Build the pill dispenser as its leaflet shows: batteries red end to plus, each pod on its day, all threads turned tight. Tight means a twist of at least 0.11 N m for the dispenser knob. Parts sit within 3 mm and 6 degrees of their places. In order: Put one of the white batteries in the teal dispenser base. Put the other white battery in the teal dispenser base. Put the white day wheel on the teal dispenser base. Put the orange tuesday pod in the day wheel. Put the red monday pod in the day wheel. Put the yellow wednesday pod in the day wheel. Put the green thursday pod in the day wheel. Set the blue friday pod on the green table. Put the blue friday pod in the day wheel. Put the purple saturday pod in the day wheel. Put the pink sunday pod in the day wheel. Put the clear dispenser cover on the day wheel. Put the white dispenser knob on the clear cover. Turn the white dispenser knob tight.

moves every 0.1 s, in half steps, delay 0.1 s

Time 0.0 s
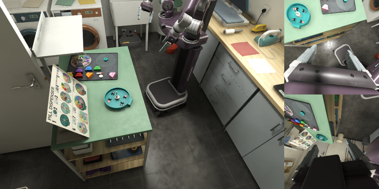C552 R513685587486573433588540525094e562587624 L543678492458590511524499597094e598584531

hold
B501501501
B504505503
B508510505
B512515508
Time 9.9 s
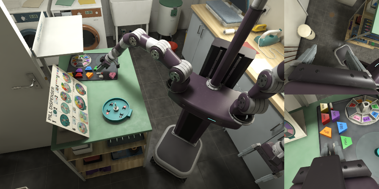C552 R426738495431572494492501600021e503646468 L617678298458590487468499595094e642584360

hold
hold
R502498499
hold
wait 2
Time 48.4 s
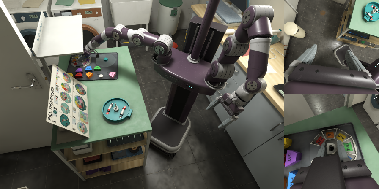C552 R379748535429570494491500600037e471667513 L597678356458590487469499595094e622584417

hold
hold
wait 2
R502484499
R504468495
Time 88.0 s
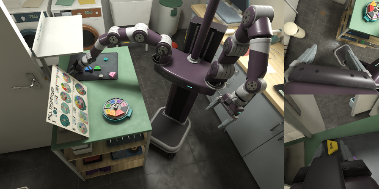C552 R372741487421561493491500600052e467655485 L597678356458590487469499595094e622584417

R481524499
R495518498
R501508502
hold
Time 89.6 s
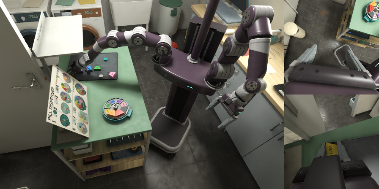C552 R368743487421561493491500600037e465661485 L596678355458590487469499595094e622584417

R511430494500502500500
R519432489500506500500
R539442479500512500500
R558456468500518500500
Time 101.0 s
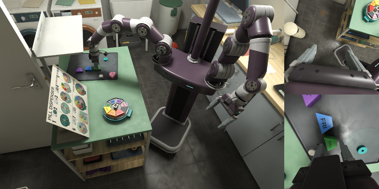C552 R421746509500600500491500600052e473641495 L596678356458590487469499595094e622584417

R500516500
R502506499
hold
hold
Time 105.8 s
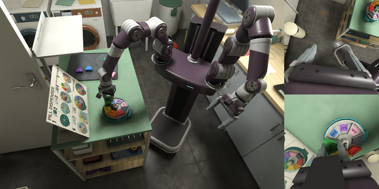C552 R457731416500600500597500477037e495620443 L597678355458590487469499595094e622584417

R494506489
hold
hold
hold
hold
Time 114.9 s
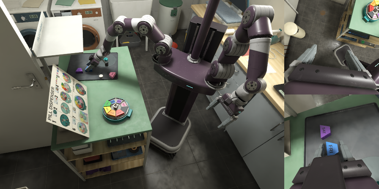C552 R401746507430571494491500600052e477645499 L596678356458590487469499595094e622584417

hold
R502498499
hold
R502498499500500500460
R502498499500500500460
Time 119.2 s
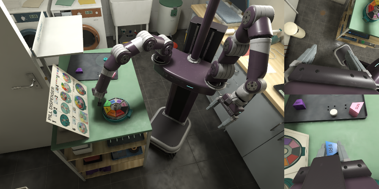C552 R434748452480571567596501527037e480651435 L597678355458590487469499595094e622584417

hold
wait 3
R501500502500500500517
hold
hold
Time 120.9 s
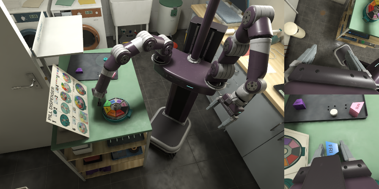C552 R434748452480571567596501528054e480651435 L597678355458590487469499595094e622584417

R504452503500498500500
R504444503500494500500
R501454502500482500500
R498472501500470500500
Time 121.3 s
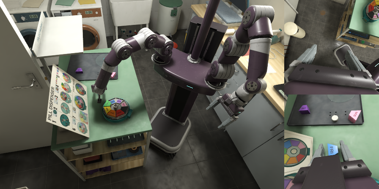C552 R434738453476571566594501534054e483640437 L597678355458590487469499595094e622584417

R500486500500464500500
R500490500500462500500
R501492502500462500500
R501494502500462500500
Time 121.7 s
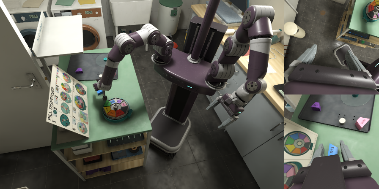C552 R434736453459571557582501558054e487634439 L597678355458590487469499595094e622584417

R501496502499462498500
R501496502499462498500
R500496500500462500500
R500496500500462500500
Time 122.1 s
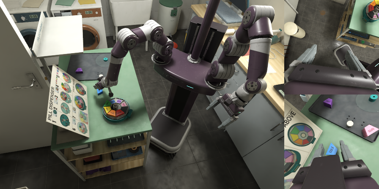C552 R434735453447572545565500576054e489631441 L597678355458590487469499595094e622584417

R501496502500462500500
R503496501500462500500
R503496501500462500500
R501498502500462500500
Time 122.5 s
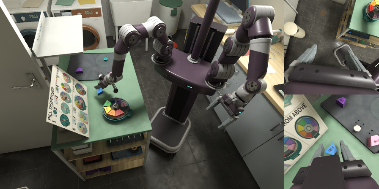C552 R434735452437572529541500591054e491628446 L597678355458590487469499595094e622584417

R500498500498462501500
R500498500498462501500
R500498500500460500500
R503498501500460500500
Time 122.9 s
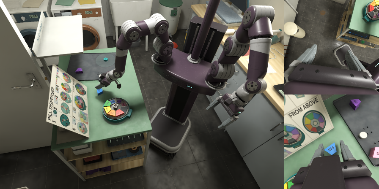C552 R433735452431572510515500599054e493627454 L597678355458590487469499595094e622584417

R503498501500462500500
R500498500500462500500
R500498500500460500500
R502498499499460498497
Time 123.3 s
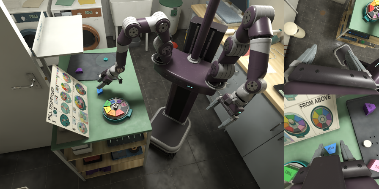C552 R433734452431572488483500599054e493627464 L597678355458590487469499595094e622584417

R502498499499460498500
R500498500500460500500
R503500501500462500500
R503500501500462500500
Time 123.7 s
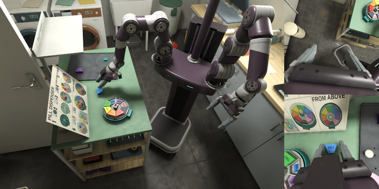C552 R434735452438572470456500590051e491627472 L597678355458590487469499595094e622584417

R502498499500460500500
R502498499500460500500
R502498499500462500500
R502500499500462500500
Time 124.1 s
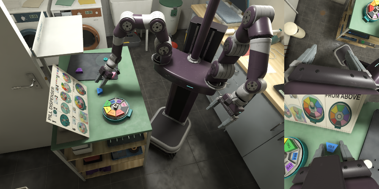C552 R434735452447572456436500576051e488627477 L597678355458590487469499595094e622584417

R503500501500460500500
R503500501500460500500
R503498501500460500500
R504500500500462500500
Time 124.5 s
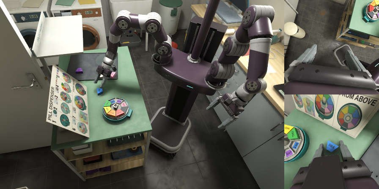C552 R434735452462572443417500555051e483628482 L597678355458590487469499595094e622584417

R504500500500462500500
R503500501500462500500
R503500501500460500500
R503500501500460500500
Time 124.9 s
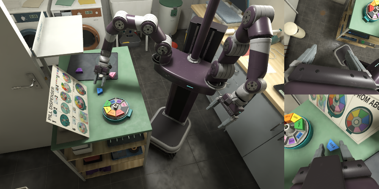C552 R434735452479573434405500530051e478631486 L597678355458590487469499595094e622584417

R503502501500462500500
R503502501500462500500
R503502501500462500500
R503502501501462502500
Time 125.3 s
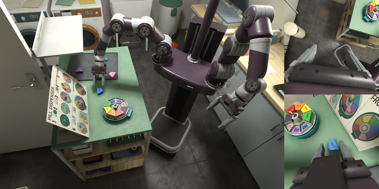C552 R434736452501573431400500498051e472637487 L597678356458590487469499595094e622584417

R503504501501464502500
R503506501500468500500
R504508500500476500500
R504508498500486500500
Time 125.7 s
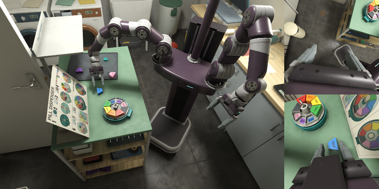C552 R434737453516573433403500477051e470641486 L597678355458590487469499595094e622584417

R502502499500494500500
hold
R503498501
hold
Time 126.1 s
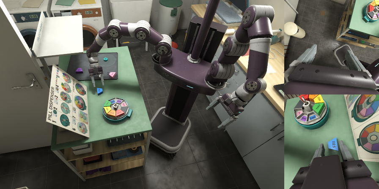C552 R434738452519573434404500472051e469644485 L597678355458590487469499595094e622584417

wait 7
R502496499
hold
hold
hold
hold
hold
hold
R503500494
R505504488
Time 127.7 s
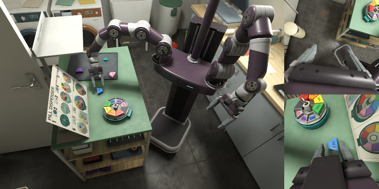C552 R434738452519573434404500473051e469644485 L597678355458590487469499595094e622584417

R507512480
R508522477498500501500
R506532483
R503534494
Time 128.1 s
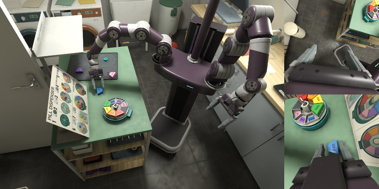C552 R435742448519572434404499472051e468647483 L597678355458590487469499595094e622584417

R501526502
R501516502
hold
hold
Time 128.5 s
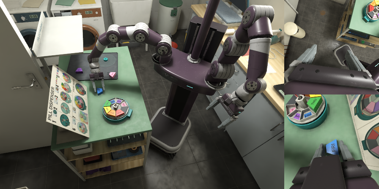C552 R435747448519572433404499472051e467651483 L596678355458590487469499595094e622584417

R503498501
R503498501500500500460
R503498501500500500460
R502498499500500500460
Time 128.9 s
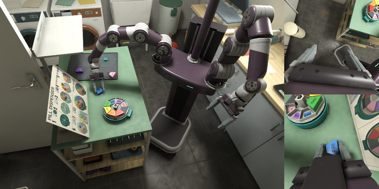C552 R435748448519572433404499473037e467651483 L597678355458590487469499595094e622584417

R502498499500500500490
R503498501500500500490
R503498501500500500490
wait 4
R502484499
R504470498500502500500
R508456493500510500500
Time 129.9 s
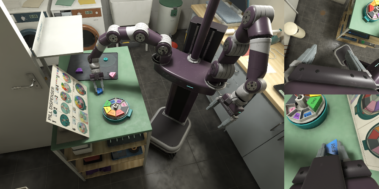C552 R435746448518572433404499473037e467649483 L596678355458590487469499595094e622584417

R516450487500518500500
R522456481500528500500
R525466475499534498500
R527472471497536499500
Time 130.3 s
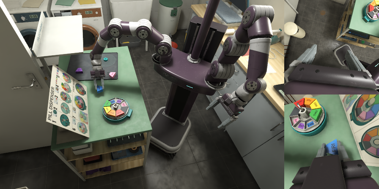C552 R437738445509573432401499485037e471639482 L597678355458590487469499595094e622584417

R528476473498538501500
R527478474500538500500
R527480474499538498500
R528482473499536498500
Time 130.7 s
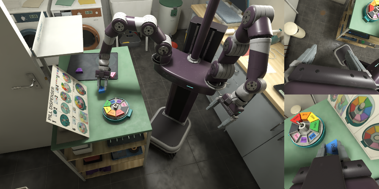C552 R442733440490572431401499513037e478629479 L597678355458590487469499595094e622584417

R527482474500536500500e548474471 Le500502500
R527482474500538500500
R528482473500538500500
R528484473500538500500
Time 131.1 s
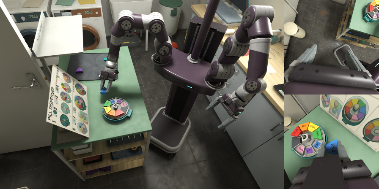C552 R448730434472572437408500540037e488623473 L597678355458590487469499595094e622584417

R526484472499538498500
R527486474499538498500
R527486474498538501500
R525488475498538501500
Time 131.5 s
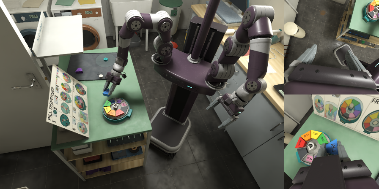C552 R453727428457573446423501564037e498619465 L597678355458590487469499595094e622584417

R525492475500538500500
R523500476500536500500
R522508478500532500500
R514518488500520500500
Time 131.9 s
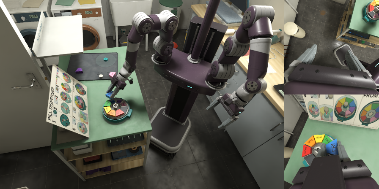C552 R459726422444572460443501582037e509618456 L597678355458590487469499595094e622584417

R505524497500510500500
R501518502
hold
hold
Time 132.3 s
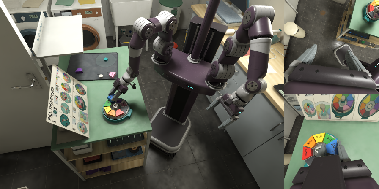C552 R460730420440572466451500587037e509621451 L597678355458590487469499595094e622584417

hold
hold
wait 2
R499500503
hold
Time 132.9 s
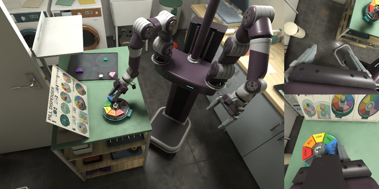C552 R460730420440572466451500587037e509621451 L597678355458590487469499595094e622584417

hold
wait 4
R501508502
R499516503503502501500
R499520503
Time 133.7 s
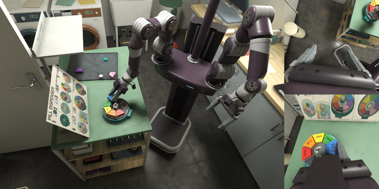C552 R460731421440572466451500587037e509622451 L597678355458590487469499595094e622584417

R501518502
R503516501
R501514502
R501514502
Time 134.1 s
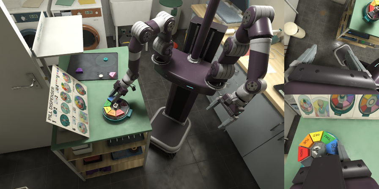C552 R460735421439573467452499588037e507625449 L597678355458590487469499595094e622584417

R501512502
hold
R501502502
hold
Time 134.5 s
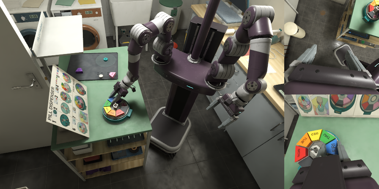C552 R460738421439573467452499588037e506628448 L597678355458590487469499595094e622584417

hold
R501498502500500500510
R501498502500500500507
hold
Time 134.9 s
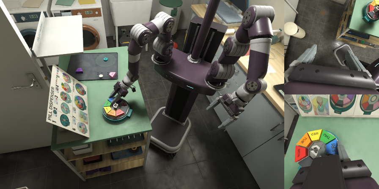C552 R460738421439572467452499588039e506628448 L597678355458590487469499595094e622584417

hold
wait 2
R500486500
R501468502
R498450505
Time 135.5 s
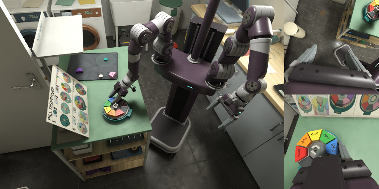C552 R460736421439572467452499588044e507625449 L597678355458590487469499595094e622584417

R492444514500502500500
R472456536500508500500
R454478557500514500500
R439494572500518500500
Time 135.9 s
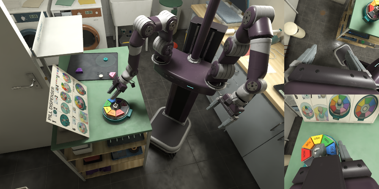C552 R458727424439572468454499589044e509618454 L597678355458590487469499595094e622584417

R433502578500520500500
R432508583501520502500
R429510587499520503500
R429510590499520503500
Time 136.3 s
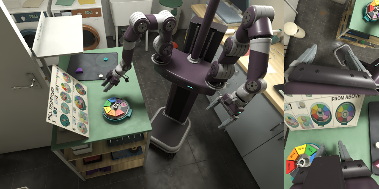C552 R444727440435572476465500594044e503619461 L597678355458590487469499595094e622584417

R427512591501520502500
R428512593501518502500
R428512593501516502508
R427512591501514502500
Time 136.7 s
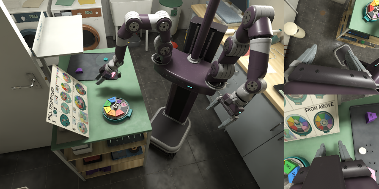C552 R429730458432572484477500597044e494624471 L597678355458590487469499595094e622584417

R427512591501514502500
R429512590501512502500
R430512589501510502500
R431514586501510502500
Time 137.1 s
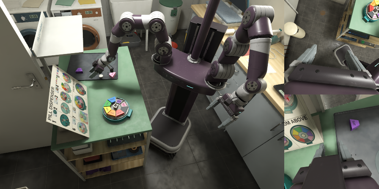C552 R414733477430571490486500599052e486630481 L597678355458590487469499595094e622584417

R434514582501508502500
R440516577501506502500
R448518567501506502500
R463518548
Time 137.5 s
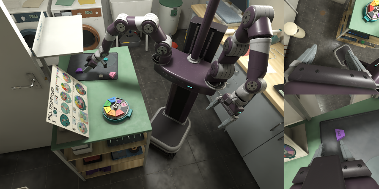C552 R400736494430571494491500600052e479637490 L597678356458590487469499595094e622584417

R477516529
R490508515
hold
hold
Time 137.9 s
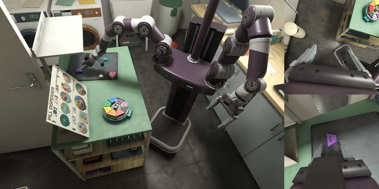C552 R394740502429571495493500600052e475643494 L597678356458590487469499595094e622584417

R502498499
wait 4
R504496498
hold
R504498498
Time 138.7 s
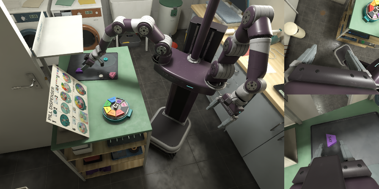C552 R394740502429570495493499600052e475643494 L597678356458590487469499595094e622584417

hold
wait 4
R495498498
R483498498
R469502497498498501500
